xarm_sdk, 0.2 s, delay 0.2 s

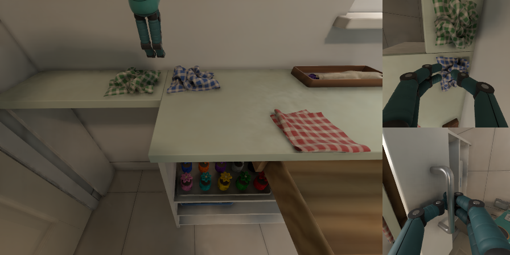R 168 -420 710, 65 0 -76, -76 -1 -65, 0, tips 0 1 141, 12 3 144, -12 2 144. L 584 83 943, 40 0 -92, 92 0 40, 16, tips 0 17 145, 12 -16 146, -12 -16 146. Base. Head 0 44. Camera 191 0 1046, 72 0 -69, 0 -100 0
right.set_servo_cartesian([167.8, -420.3, 710.0, -139.4, -0.2, -89.8])
right.set_gripper_position(0)
right.move_thumb(0.0, 1.1, 140.7)
right.move_index(11.5, 2.5, 144.1)
right.move_middle(-11.5, 2.2, 144.3)
left.set_servo_cartesian([583.8, 83.0, 943.0, 156.3, -0.3, 90.0])
left.set_gripper_position(107)
left.move_thumb(0.0, 17.2, 145.2)
left.move_index(11.5, -15.7, 146.4)
left.move_middle(-11.5, -15.6, 146.1)
base.move(0.0, 0.0, 0.0)
head.move(0.0, 44.0)

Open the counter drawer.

right.set_servo_cartesian([133.7, -419.6, 712.1, -143.9, -0.2, -89.8])
right.move_thumb(0.0, 19.9, 127.8)
right.move_index(11.5, -14.7, 134.1)
right.move_middle(-11.5, -15.7, 134.2)
left.set_servo_cartesian([583.5, 83.6, 943.8, 156.2, -0.2, 90.0])
left.set_gripper_position(111)
left.move_thumb(0.0, 17.5, 145.3)
left.move_index(11.5, -16.2, 145.9)
left.move_middle(-11.5, -16.4, 146.1)
